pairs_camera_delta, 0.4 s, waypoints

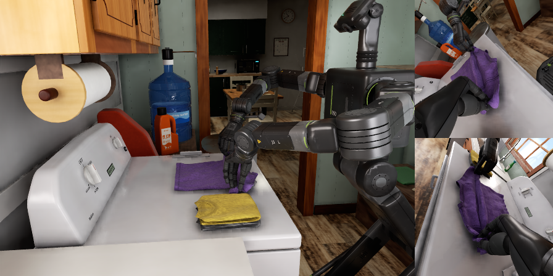R 101 71 1319, -7 95 31, -48 24 -84, 0, tips 16 42 125, 23 56 126, 2 49 126, -12 47 122, -28 49 109. L 107 155 1011, -8 96 25, 13 26 -96, 0, tips 15 -42 126, 22 -54 127, 1 -50 126, -12 -47 122, -28 -49 109. Base. Camera 1353, -2 -96 -26

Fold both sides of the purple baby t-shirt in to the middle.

R: position x=+8 y=-8 z=+13 rotation rx=-0.3 ry=-5.2 rz=-1.5 grip=+1 thumb thumb_x=+4 thumb_y=+39 thumb_z=-21 index index_x=-4 index_y=-23 index_z=-11 middle middle_x=+4 middle_y=-12 middle_z=-7 ring ring_x=+0 ring_y=+0 ring_z=+0 little little_x=+0 little_y=+1 little_z=+0 | L: position x=+3 y=-3 z=-5 rotation rx=-0.1 ry=+0.0 rz=+0.0 thumb thumb_x=+5 thumb_y=-42 thumb_z=-22 index index_x=-4 index_y=+26 index_z=-12 middle middle_x=+4 middle_y=+11 middle_z=-6 ring ring_x=+0 ring_y=-1 ring_z=+0 little little_x=+0 little_y=-1 little_z=+0 | base forward=+0 left=+0 turn_left=+0.0
